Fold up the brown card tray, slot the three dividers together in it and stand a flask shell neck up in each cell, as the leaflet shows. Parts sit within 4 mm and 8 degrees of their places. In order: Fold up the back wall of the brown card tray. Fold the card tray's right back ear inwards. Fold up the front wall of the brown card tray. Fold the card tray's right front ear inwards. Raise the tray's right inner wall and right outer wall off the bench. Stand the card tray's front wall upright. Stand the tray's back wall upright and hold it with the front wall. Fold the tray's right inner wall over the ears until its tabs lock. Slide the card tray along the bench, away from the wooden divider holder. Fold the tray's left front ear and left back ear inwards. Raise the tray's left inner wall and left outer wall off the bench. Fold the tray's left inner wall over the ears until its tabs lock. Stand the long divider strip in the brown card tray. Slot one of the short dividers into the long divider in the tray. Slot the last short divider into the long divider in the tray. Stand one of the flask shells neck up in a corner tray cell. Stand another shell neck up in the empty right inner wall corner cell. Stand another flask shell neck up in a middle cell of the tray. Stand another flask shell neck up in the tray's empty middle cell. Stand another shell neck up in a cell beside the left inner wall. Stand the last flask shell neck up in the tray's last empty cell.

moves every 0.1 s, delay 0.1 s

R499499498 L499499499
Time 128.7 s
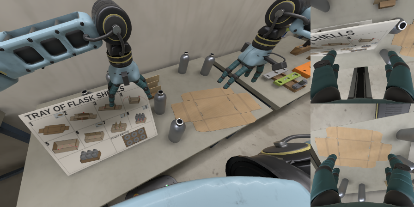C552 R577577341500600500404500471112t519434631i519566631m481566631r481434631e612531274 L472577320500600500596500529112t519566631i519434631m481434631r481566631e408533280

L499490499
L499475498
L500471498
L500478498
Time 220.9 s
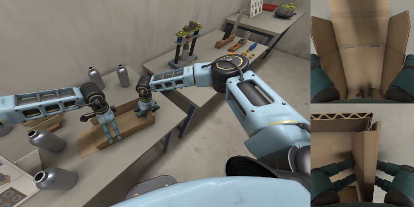C552 R483642343499600499588502548021t519480608i519517607m481518607r481481608e551556322 L440630319500600500456500590112t519594613i519405612m481406613r481592614e388550268

R500498499495500510500t500505498i500493496m500492495r500509495 Lm500498498r500501499
Ri500493496r500509495 Li500501500
R500499499498500503500i500493496m500493496r500509494 Li500501501m500497497
Rm500493496r500509494 Lm500497497
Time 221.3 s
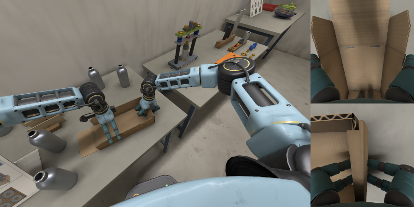C552 R482641343488599493587514547017t519482608i519515605m481515605r481483608e556558322 L440630319500600500457500590112t519594613i519405613m481407614r481594613e388550268

R499499499t500504498i500493496m500493496
Rm500493496r500509494 Lm500496497
Rt500504498i500493496m500493496r500509494
Ri500493495m500492495 Lr500501500
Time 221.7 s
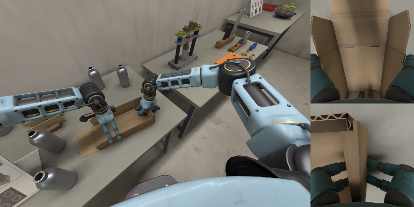C552 R483641343487599492587515547013t519484607i519513605m481514605r481485608e557558322 L440630319500600500456500590112t519594613i519405612m481406613r481594613e388550268

Rt500503498i500493495r500509494 Lm500501501
Ri500493495
Rt500503498i500493495m500493495r500509493 Lm500502502
Ri500493495m500492494
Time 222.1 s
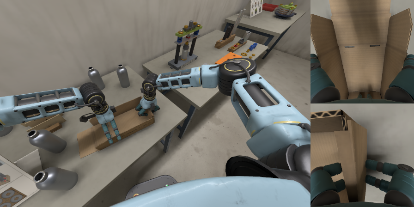C552 R483641343487599492587516547010t519485607i519512604m481512604r481487607e557558322 L440630319500600500456500590112t519594613i519404612m481404611r481597611e388550268

Rr500509493 Li500502502m500502502r500497503
Ri500493495 Lr500496503
Rt500502498m500493495
Rt500503498i500493494m500493494r500508494 Lr500495503
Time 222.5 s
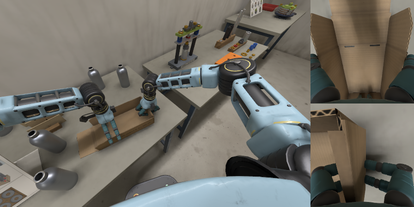C552 R483641343487599492587516547007t519487606i519510603m481510603r481489606e557558322 L440630319500600500456500590112t519594613i519405612m481404612r481596611e388550268

Rt500510494i500489494m500488494r500514489 Li500503503m500503502
Rr500515489
R499498499500500501500t500509494i500488493m500488493r500515488 Lr500502498
R498497499498500504500i500487491m500487490r500516486 Lr500504496
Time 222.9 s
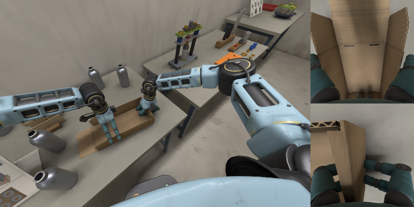C552 R483641343487599492587516547004t519489606i519509603m481509604r481490606e557559322 L440630319500600501456500590112t519594613i519405612m481407614r481589617e388550268

R498497499497500506500t500509492i500487490m500486489r500516485 Lr500505496
R499497499497500506500i500486489r500516484 Lm500499499r500505496
Rt500510491m500485488r500517483 Lm500498498r500506495
R499498498 Li500502501m500497497r500504496
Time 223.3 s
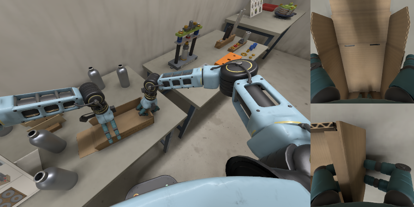C552 R482641343482598490586520547004t519489607i519509604m481509604r481490607e558559322 L440630319500600500457500590112t519594613i519406613m481408615r481593614e388550268

hold
Lm500497497
Lr500501499
Li500499499m500496496r500501499
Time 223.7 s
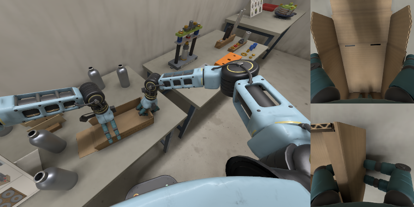C552 R482641342481598489586522546004t519489607i519509604m481509604r481489607e559559321 L440630319500600499457501590112t519594613i519408615m481408614r481596612e388550268

Lm500496496
Rr500518481
Rm500486488r500517482 Li500498499m500496496r500499500
R499501499504499493500t500507494i500489493m500489492r500514486 Lm500496496
R498505500510499482500t500504496i500493496m500493495r500511490 Li500499499m500496496
R497507501511499480500t500502498i500496499m500495498r500508493 Li500501500m500496496r500502498
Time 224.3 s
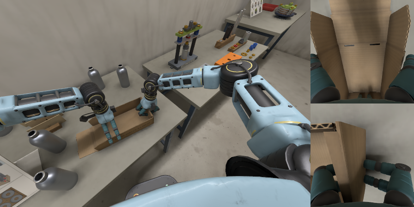C552 R482641342485598491586518547004t519489607i519509604m481509604r481489607e558559321 L440630319500600499457501590112t519594613i519404611m481406613r481592615e388550268

R497506501t500501499i500498500m500497499r500506495
R499507500504500493500t500500501i500499500m500498499r500504496 Li500503502m500498498r500504496
R501509499t500500501m500498499r500503498 Lm500501501r500504497
R501511499t500499501i500499500m500498499r500502498
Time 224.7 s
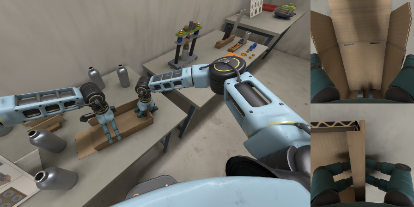C552 R482643343500600499588501548005t519488607i519510605m481510605r481489606e549558323 L440630319500600499456501590112t519594613i519407614m481404611r481593614e388550269

R501512499m500499500r500502499 Li500498498r500503497
R501511499r500501500 Li500497497m500501501
Rr500501501 Lm500501501r500499501
Ri500500501r500500501 Li500497497r500498502
